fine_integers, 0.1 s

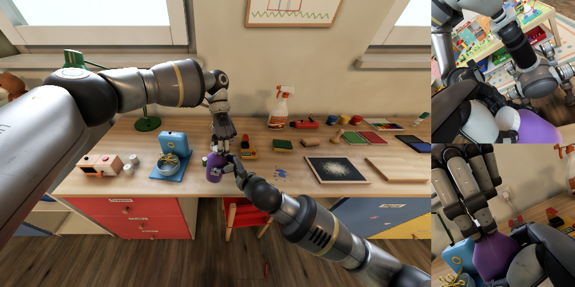R 582 -2 156, 33 88 -34, 94 -35 0, 50, tips 13 10 104, 17 73 105, 3 72 105, -11 72 102, -23 73 92. L 588 -9 222, -3 8 -100, 94 34 0, 30, tips 12 -20 104, 20 -62 105, 4 -63 105, -8 -33 49, -18 -33 44. Camera 252 0 552, 74 0 -67, 0 -100 0
58244,-185,15622,-17644,-12166,-12330,5024,1334,978,10442,1720,7282,10539,261,7242,10533,-1078,7170,10225,-2323,7341,9224,58813,-876,22170,-17689,-25089,-820,3031,1233,-1961,10396,2037,-6212,10521,437,-6293,10485,-802,-3332,4876,-1764,-3282,4385

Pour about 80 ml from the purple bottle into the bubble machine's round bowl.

58192,-141,15713,-17646,-12183,-12363,3571,1452,4122,9657,1682,5325,10313,273,6284,10357,-1031,6628,10194,-2318,7354,9233,58814,-877,22170,-17691,-25093,-833,1563,1700,-5383,8966,1773,-4337,9991,413,-4513,9835,-812,-3344,4866,-1764,-3383,4290
